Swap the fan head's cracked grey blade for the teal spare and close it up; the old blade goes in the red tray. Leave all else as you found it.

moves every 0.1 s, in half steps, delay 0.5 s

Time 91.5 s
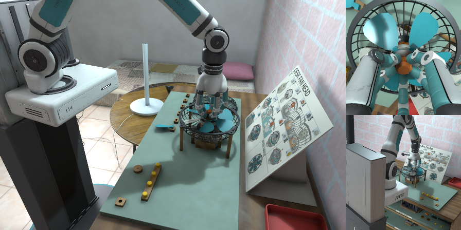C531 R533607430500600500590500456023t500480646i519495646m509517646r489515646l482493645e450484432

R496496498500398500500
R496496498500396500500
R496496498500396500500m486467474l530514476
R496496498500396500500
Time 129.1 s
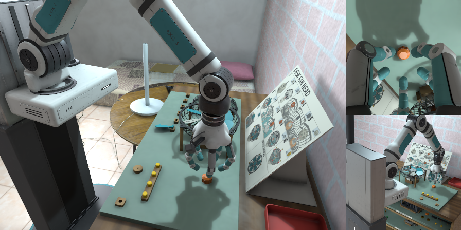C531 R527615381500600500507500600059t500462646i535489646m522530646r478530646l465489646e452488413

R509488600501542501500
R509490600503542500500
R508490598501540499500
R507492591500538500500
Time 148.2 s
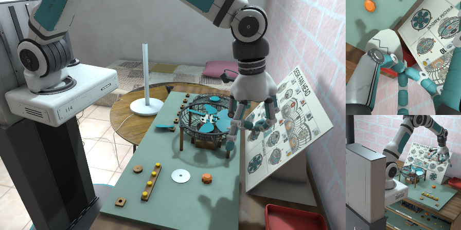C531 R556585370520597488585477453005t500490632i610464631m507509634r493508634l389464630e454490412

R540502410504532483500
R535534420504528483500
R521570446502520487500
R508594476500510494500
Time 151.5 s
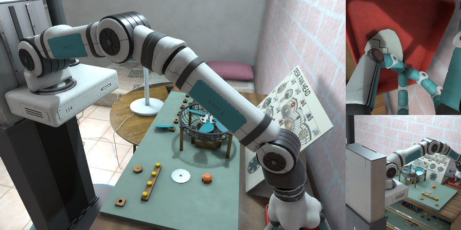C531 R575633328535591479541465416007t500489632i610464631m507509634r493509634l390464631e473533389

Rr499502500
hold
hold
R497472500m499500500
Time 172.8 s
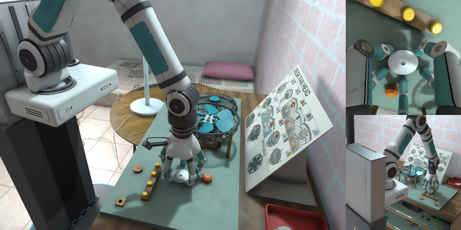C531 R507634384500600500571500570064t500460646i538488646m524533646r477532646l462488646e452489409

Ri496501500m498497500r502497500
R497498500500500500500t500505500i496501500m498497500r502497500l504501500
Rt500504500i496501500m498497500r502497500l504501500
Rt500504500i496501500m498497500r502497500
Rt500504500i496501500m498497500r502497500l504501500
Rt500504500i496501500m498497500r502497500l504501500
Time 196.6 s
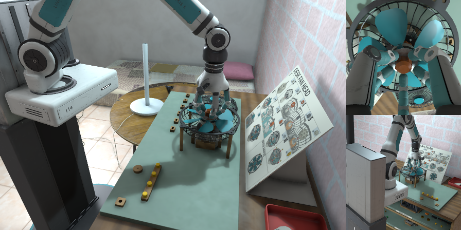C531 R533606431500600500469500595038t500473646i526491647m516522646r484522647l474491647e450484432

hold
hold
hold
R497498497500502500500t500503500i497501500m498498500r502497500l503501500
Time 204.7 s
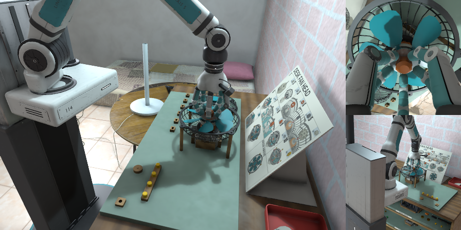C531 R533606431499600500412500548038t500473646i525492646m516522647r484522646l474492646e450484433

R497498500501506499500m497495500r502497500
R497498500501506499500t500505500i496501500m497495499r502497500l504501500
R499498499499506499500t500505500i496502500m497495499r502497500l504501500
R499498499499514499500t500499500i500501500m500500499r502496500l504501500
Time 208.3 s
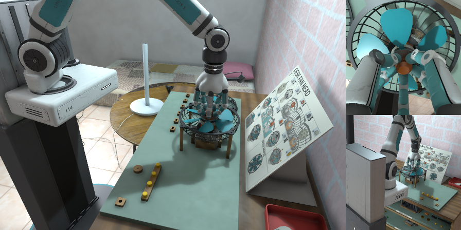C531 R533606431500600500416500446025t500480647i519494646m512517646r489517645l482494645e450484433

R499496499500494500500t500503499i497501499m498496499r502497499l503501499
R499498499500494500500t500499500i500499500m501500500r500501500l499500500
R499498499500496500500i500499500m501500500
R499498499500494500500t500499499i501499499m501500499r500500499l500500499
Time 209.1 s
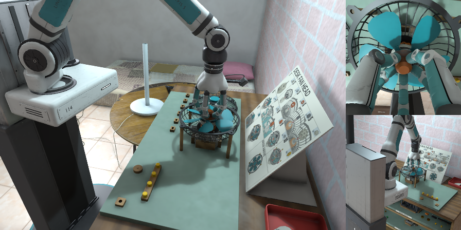C531 R533606431500600500411500455029t500478647i520493647m513519647r487518646l480494646e450484433

R499498499501400499500m501501500r498502501l496499501
R496498498501400499500l499499501
R496498498500398500500
R497498500500398500500
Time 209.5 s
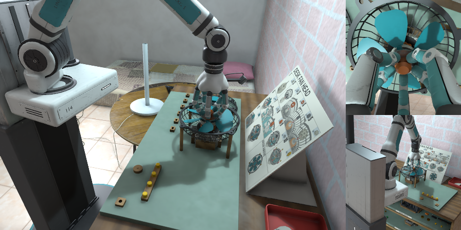C531 R533606431499600500433500426034t500475646i523493646m515520646r486520645l478492645e450484433

R497498500500400500500
R499498499500400500500
R499498499500400500500
R497498500500400500500
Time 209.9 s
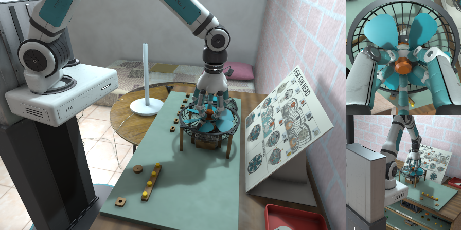C531 R533606430500600500513500401038t500473646i525492646m516521646r484522646l474491646e450484432

R497498500500398500500
R497498500500398500500
R497498500501400501500
R497498497501400501500
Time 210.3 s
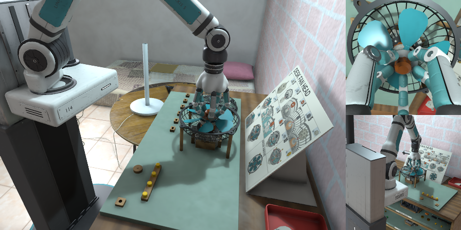C531 R533606430500600500572500431038t500473646i525492646m516521646r484522646l475491646e450484433

R497498497500400500500
R497498500500400500500
R497498500500400500500
R499498499501400499500
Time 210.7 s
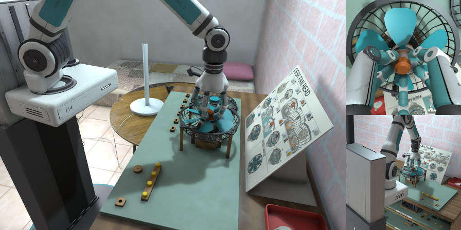C531 R533606431500600500600500501038t500473646i525492646m516521646r484522646l475491646e450484433

R497498500501400499500
R497498500500398500500
R497498500500398500500
R499498499500400500500
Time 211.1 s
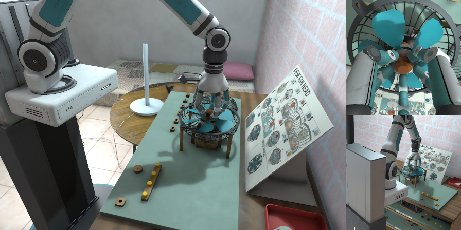C531 R533606431499600500571501570038t500473646i525492646m516521646r484522646l475491646e450484433

R497496497500400500500
R496496498500400500500
R497498500501400499500
R497498500501400499500
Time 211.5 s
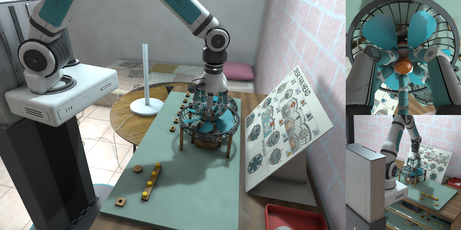C531 R533607431500600500501500600038t500473646i525492646m516521646r484522646l475491646e450484432

R497498497500430500500
R499498499500472500500
R497498500
hold
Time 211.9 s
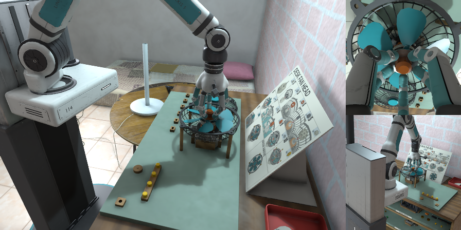C531 R533606431500600500432500573038t500473646i525492646m516521646r484522646l475491646e450484432

Rl500501500
Rt500504500i496501500m498497500r502497500l504502500
R499498499499502499500t500505500r503496500
R499498499499504499500i495501500m497497500l505501500
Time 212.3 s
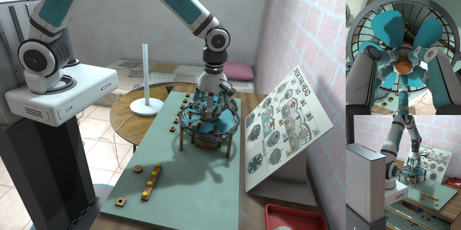C531 R533606431500600500412500548038t500473646i525492646m516521646r484522646l475491646e450484432

R497498500500506500500t500505500i495502500m497496500r503496500l505501500
R497498500500506500500t500505500i495502500r503496500l505501500
R497498500500508500500t500501500i500500499m499498500r503496500l505502500
R497498500500538500500t500502499i496502498m498497498r502497498l503501498
R497500500500576500500t500508495i487505493m492490493r507490493l511504493
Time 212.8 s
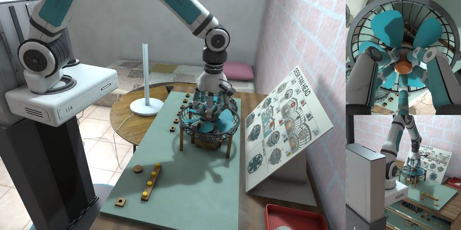C531 R533606430500600500413500549032t500477646i522493647m514519646r486520647l477493647e450484433

R496500498500594500500t500513493i482507490m489486490r509486490l516505490
R496498498500600500500i482508490r510487491
R497496500500602500500t500514493i480509488m487484489r512485489l519505489
R497496500500600500500t500515492i478509487m486483488r513483488l521505487
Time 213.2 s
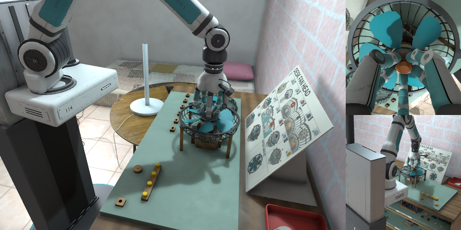C531 R533606431500600500417500556028t500479647i521492647m513518647r487518648l481494648e450484433

R497496500501600499500
R497496500501602499500i479510487m487483488
R497496500500602500500
R499496501500600500500
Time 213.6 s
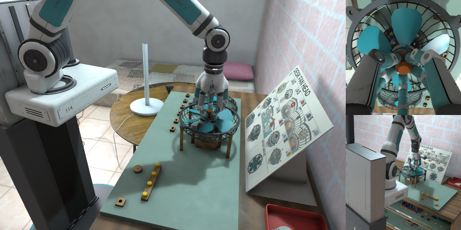C531 R533607430500600500475500597024t500480646i519492646m512516646r488516646l482495646e450484433

R499496501500600500500
R497498500500600500500
R497498500500600500500r514484488l522504487
R499496501500602500500
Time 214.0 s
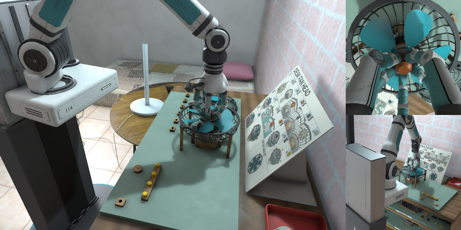C531 R533607430500600500550500587024t500481646i519493646m512516646r487516646l482494646e450484432

R500496500500602500500
R500498500499600499500
R500498500499600499500
R500496500501600499500
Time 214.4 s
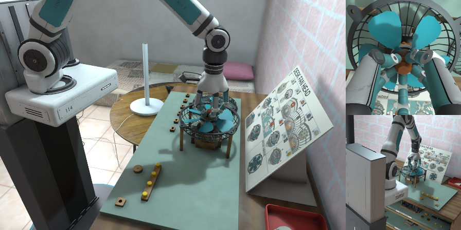C531 R533607430499600500596501528024t500481646i519493646m512516646r487516646l482494646e450484432

R500496500501602499500
R499498499499602499500
R500496500499600499500
R500496500500600500500
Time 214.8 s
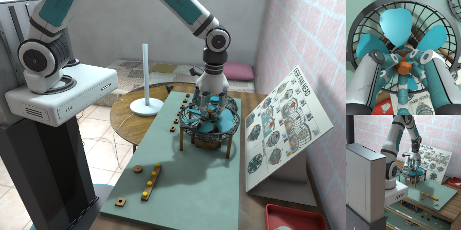C531 R533607430499600500588500453024t500481646i519493646m512516646r487516646l482494646e451484433

R499498499500602500500
R499498499500602500500
R499496499499600499500i479510487r515484488l522503487
R499496499499600499500
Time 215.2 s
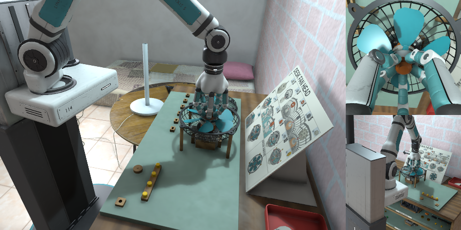C531 R533607431500600500530500405024t500481646i519493646m512516646r487516646l482494646e450484432

R499498499500600500500
R499498499500582500500
R499496499500542500500
hold
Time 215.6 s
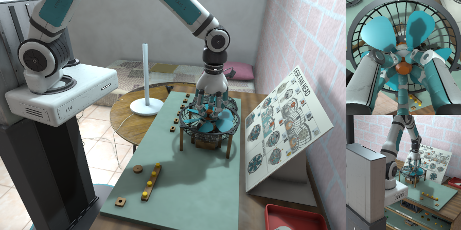C531 R533607431499600500455500411024t500481646i519493646m512516646r487516646l482494646e451484432

Rt500511494i485509491m491487492r512489491l517501491
Rt500512494i484509490m490486491r513488490l518501490
Rt500507497i490505495m494492495r508493495l510501495
R496498498500498500500t500501500i499500500m499499500r501499500l501500500
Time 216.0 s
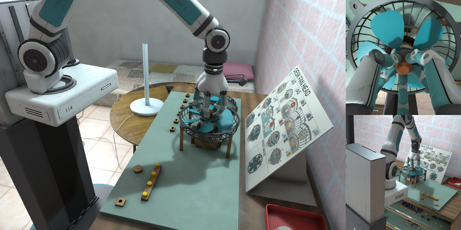C531 R533607431500600500410500456024t500481646i519493646m512517646r487516646l482494646e451484432

R496498498500496500500t500499500i500499500m500500499r499500500l499500500
R497498500500494500500i500500499m500500499
R499498499500494500500t500500499i500500499m500500499r500501499l500500499
R497498500500492500500t500499499i501500499m501500499l500500499
R496498498501474499500t500496500i504499500m503503500r499504500l496499500
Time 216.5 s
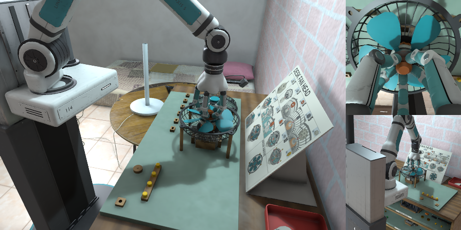C531 R533607431500600500410500457025t500480646i519493646m512517646r487517646l481494646e451484432

R496498498501438499500t500494500i505499500m504504500r498505500l494498500
R499498499500410500500m503504501r498504500l495498500
R499498499500400500500t500498500m501501501r499501500l498499500
R497498500500398500500
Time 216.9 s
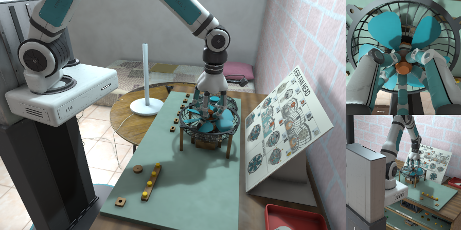C531 R533607431500600500412500453029t500479646i521493646m513519646r485518647l479494646e451484432

R497498500500400500500
R497498500500400500500
R497498500501400499500
R497498500501400499500
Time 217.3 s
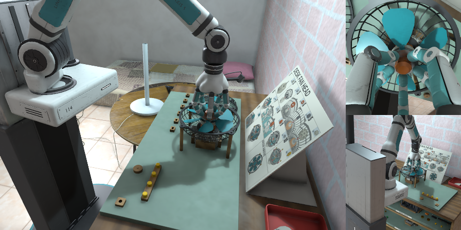C531 R533607430500600500446500416039t500473646i525492646m516522646r484522646l475492646e451484432

R497498497500400500500
R497498497500398500500
R499498499500398500500
R497498500500400500500
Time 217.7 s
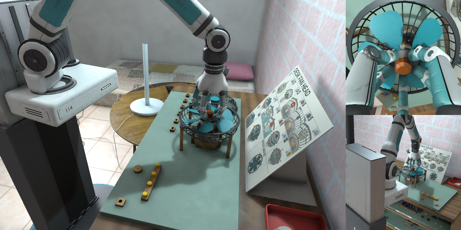C531 R533607431500600500521500402038t500473646i526491646m516522647r484522646l475492646e450484432

R497498500500400500500
R497498500500400500500
R497498500500400500500
R499498499500400500500
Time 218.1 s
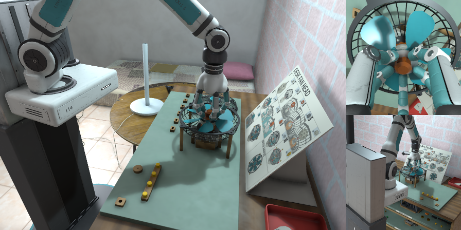C531 R533607430500600500583500445038t500473646i526491646m516522647r484522646l475492646e451484432

R499498499500400500500
R496498498500398500500
R496498498500398500500
R497496500500400500500
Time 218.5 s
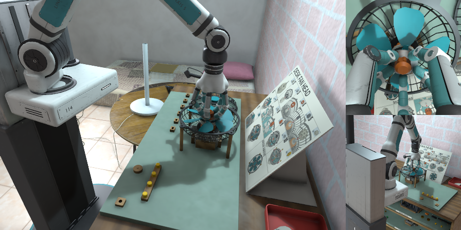C531 R533607431500600500598500518038t500473646i526491646m516522647r484522646l475492646e451484433

R497496500500400500500
R499498499500400500500
R499498499500400500500
R497498500501400499500
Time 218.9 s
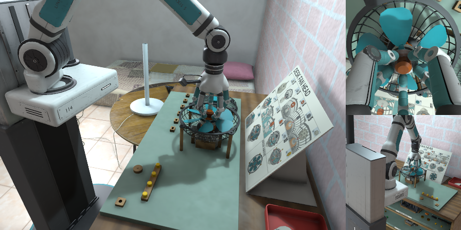C531 R533607430500600500557500582038t500473646i526491646m516522647r484522646l475492646e451484433

R497498500501400499500
R496498498500398500500
R499498499500408500500
R499498499500446500500
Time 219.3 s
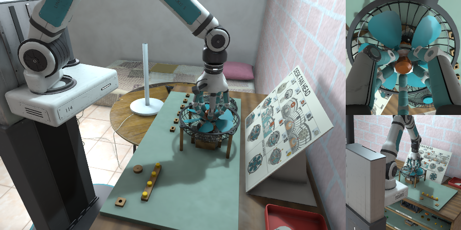C531 R533607430500600499485500599038t500473646i526491646m516522647r484522646l475492646e451484433

hold
hold
Rl499500500
R497498500500502500500t500503500i497501500m498497500r502498500l503501500
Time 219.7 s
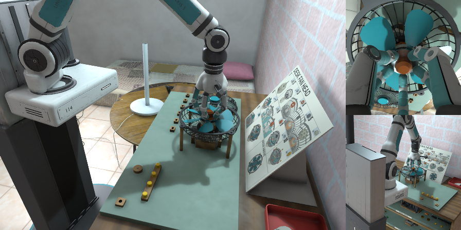C531 R533607431500600500420500560038t500473646i526491646m516522647r484522646l475492646e450484432

R497498500500504500500t500504500i496502500m497496500r503497500l504501500
R497498500500504500500t500504500m497496500r503497500
R497498500500506500500t500504500i496502500m497496500r503496500l504501500
R497498500501508499500t500504500i496501500m497495500r503496500l504501500
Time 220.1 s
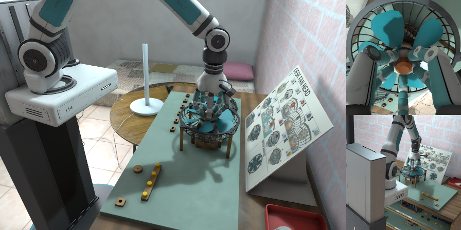C531 R533607430500600500412500548038t500473646i526491646m516522647r484522646l475492646e450484432

R499498499501514499500t500504500i500499500m500499499r503496500l504501500
R499498499500548500500t500499500r503496500l499500500
R499498499500582500500t500508495i487505493m490488492r507490493l512504493
R496498498500598500500t500515491i477509486m483479485r512482486l522506486
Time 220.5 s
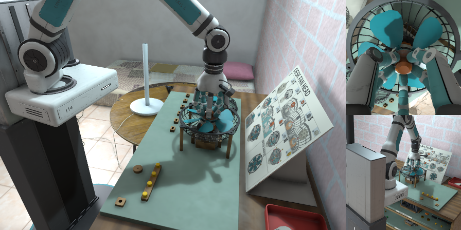C531 R533607431500600500414500551029t500478646i522493647m513518647r487518646l478493646e451484433

R496498498499600499500t500522487i469511479m478473478r517475478l530509480
R499496499499600499500t500524485i467511476m477471475r520473475l533510476
R499496499500602500500m478472475
R499496499500602500500
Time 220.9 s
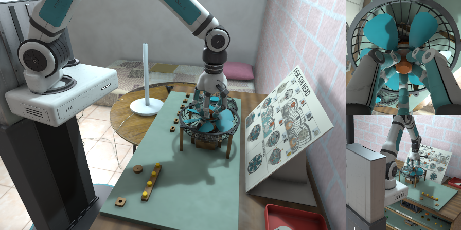C531 R533607431500600500445500583024t500480646i520493646m513516646r489516647l480494646e450484432

R497496500500600500500t500524485
R497496500500600500500
R497496500500600500500
R497494500500600500500
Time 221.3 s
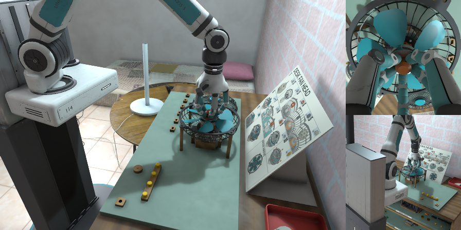C531 R533607431500600500519500598022t500480645i519494645m512515646r488515646l481494645e451484433

R497494500500602500500
R497496500499602499500
R497496500499600499500
R497494500500600500500
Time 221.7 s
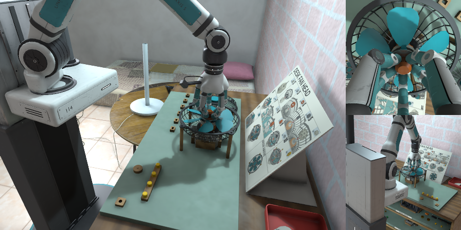C531 R533607430500600500576501565022t500480646i519494645m512515646r488515646l481494645e451484433

R497494500500602500500i468509477m477473475r521474475l533508476
R497496500500602500500
R497494500501600499500
R497494500501600499500
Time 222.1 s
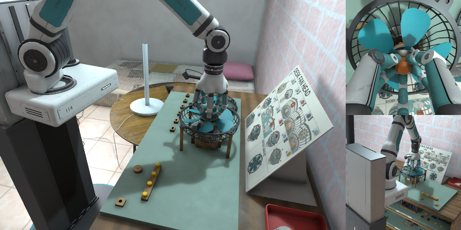C531 R533607430500600499600500494022t500481645i519494645m512515646r488515646l481494645e451484433

R499494499500600500500
R499494499500602500500
R500494500500602500500
R500494500500600500500
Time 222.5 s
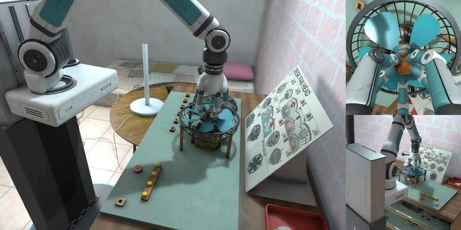C531 R533607430500600500567500426022t500481645i519494645m512515646r488515646l481493645e451484432

R499494499499600499500
R499494499499602499500
R497494500500602500500
R499494499500600500500i468508478r522475475l533510476
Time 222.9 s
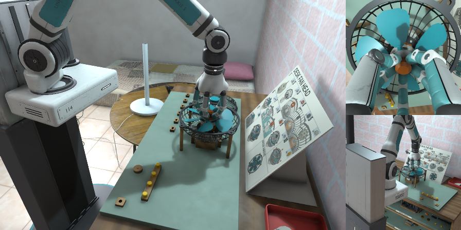C531 R533607430500600500496500400022t500481645i519494645m512515646r488515646l481493645e451484432

R499494499500570500500t500521488i472507482m479477480r520478480l529508481
R499494499500528500500t500519489i474506484m480479482r518479482l526507483
Rt500521487i471508481m477477479r518476479l529507480
Rt500524484i468510477m475474474r520473475l532508476
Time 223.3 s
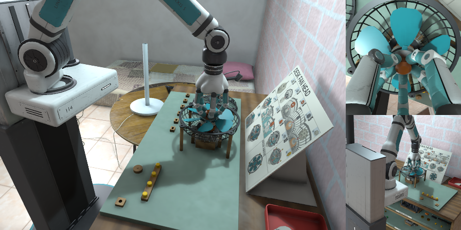C531 R533607431500600500427500431022t500481645i519494645m512515646r489515646l481493645e451484432

Rt500522486i470509480m478475478r518475478l530507479
Rt500510495i486504493m488488492r509488492l515504493
Rt500499500i500499500m500500501r500500501l500500501
Rm500501500r500501500l499500500
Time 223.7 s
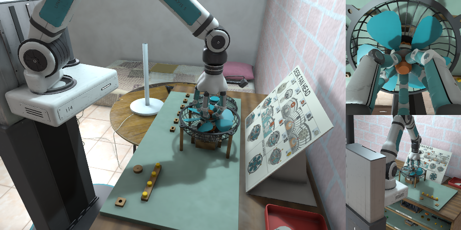C531 R533607431499600500410500457023t500481646i519493646m513515646r490516646l481494645e451484432

Ri500500499m500500499
Rt500499500i500500499m500500499r501500499l500500499
R497498500t500498500i502499500m501501499r500500499l500499499
Rt500496500i504498500m503503499r499502499l498498499
Rr499502498l497498499
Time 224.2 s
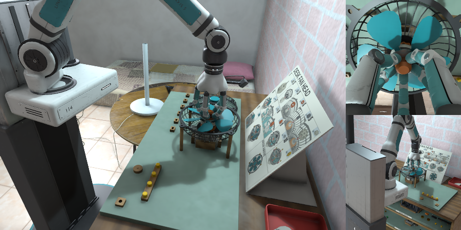C531 R533607431499600500410500457026t500479646i520493647m514516648r488517647l479494647e451484432

Rt500499500i502499500r499502499l498499500
Rt500499500i501500500m501502500r498502500
Rl499500501
Rt500498501i501501501m499502501r498501501
hold
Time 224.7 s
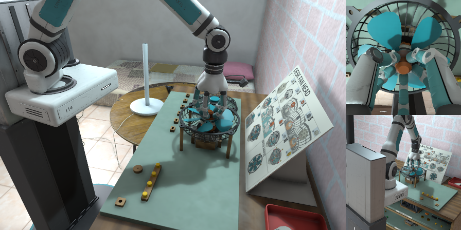C531 R533607431500600500410500457032t500476646i523492646m516519646r487519646l477493646e451484432

Rm499501500
hold
R497484500
R497464500
R499456499
R497460497
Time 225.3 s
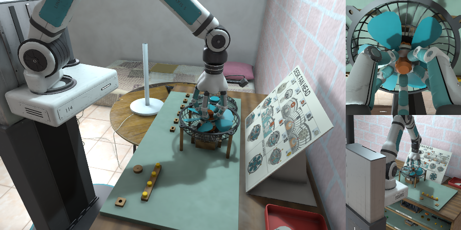C531 R533607431500600500410500457038t500473647i525492647m516522647r485521646l475492647e451484432

R497474497
hold
hold
R497498500i501500500l499500500
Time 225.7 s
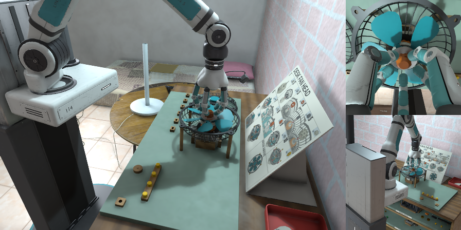C531 R533600431500600500410500457038t500473647i525492647m516522646r484521646l475492647e448482433

Rt500495502i508497502m503504502r497505502l492497503
Rt500477506i528491506m513518506r487519506l478493506
Rt500456504i564479497m526536504r474536504l440480499
Rt500447498i568478488m532544499r468543499l424475482
Rt500460494i559481477m525535495r475534495l444482483
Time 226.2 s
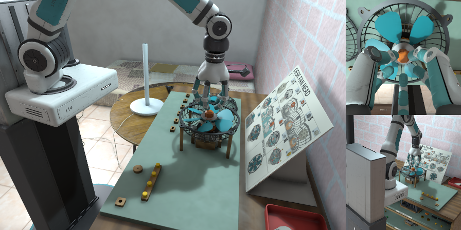C531 R533598430499600500410500457038t500473647i525492647m516522646r484521646l475492647e446481433

Rl472491486
Rl488496491
Ri506498495m502502498r498503498l492497493
Rl493498494
